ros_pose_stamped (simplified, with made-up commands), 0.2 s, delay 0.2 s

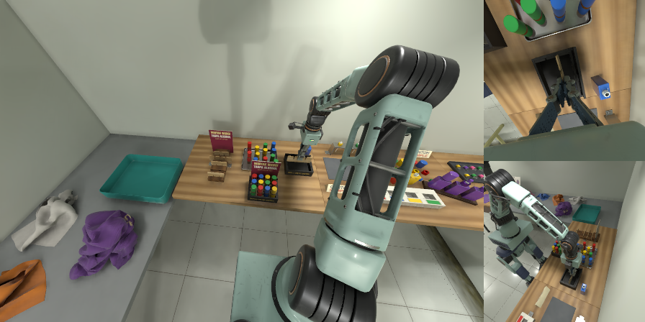R 576 -87 79, 1 0 -100, 100 1 1, 2. Base. Camera -3 144 680, 65 7 -76, 11 -99 0
pose: {position: {x: 0.5756, y: -0.0867, z: 0.0787}, orientation: {x: 0.704, y: 0.710, z: 0.002, w: 0.004}}
gripper: {position: 0.0020}
base: {forward: 0.0000, left: 0.0000, turn_left: 0.000}

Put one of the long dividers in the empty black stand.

pose: {position: {x: 0.5746, y: -0.0862, z: 0.0748}, orientation: {x: 0.704, y: 0.710, z: 0.003, w: 0.004}}
gripper: {position: 0.0000}
base: {forward: 0.0001, left: 0.0000, turn_left: 0.000}
